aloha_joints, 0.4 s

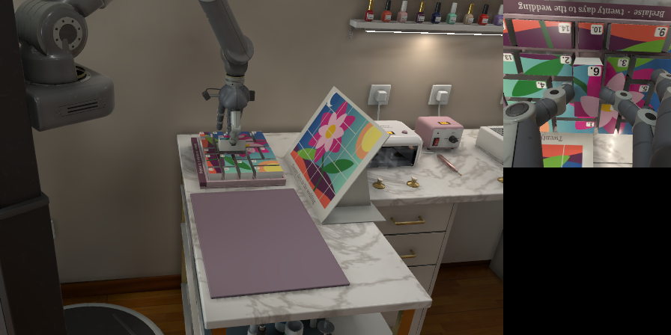R joints -6 53 -8 97 4 36 -74, 622 2 104, -1 0 -100, 57 82 0, 33, tips 0 -29 175, 30 95 177, 0 27 178, -30 95 176. Torso joints 868. Base. Camera -403 -1050 717, 66 61 -44, 70 -71 6
[-0.112, 0.920, -0.143, 1.696, 0.063, 0.636, -1.293, 0.21, 0.000, -0.029, 0.175, 0.030, 0.095, 0.177, 0.000, 0.027, 0.178, -0.030, 0.095, 0.176, 0.868, 0.000, 0.000, 0.000]

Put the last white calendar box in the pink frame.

[-0.054, 0.989, -0.101, 1.606, 0.050, 0.731, -1.355, 0.12, 0.000, -0.020, 0.173, 0.030, 0.095, 0.177, 0.000, 0.013, 0.174, -0.030, 0.095, 0.176, 0.869, 0.000, 0.000, 0.000]
